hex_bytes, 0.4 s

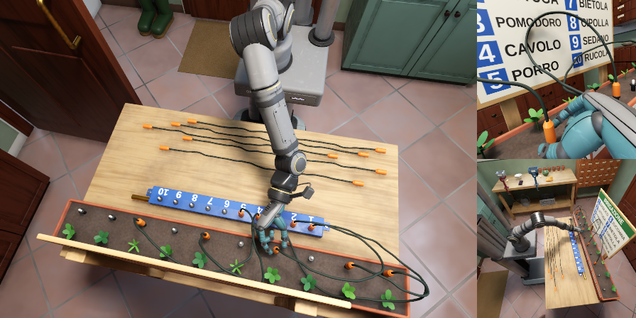R 60 773 109, 28 54 -79, -92 -9 -39, 16, tips 12 18 104, 13 57 105, 6 37 62. Base. Camera 892, -4 91 42, 100 4 0

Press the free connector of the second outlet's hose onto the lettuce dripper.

8498715EC8167C37CAD6F80D823801800800800800800800800800800
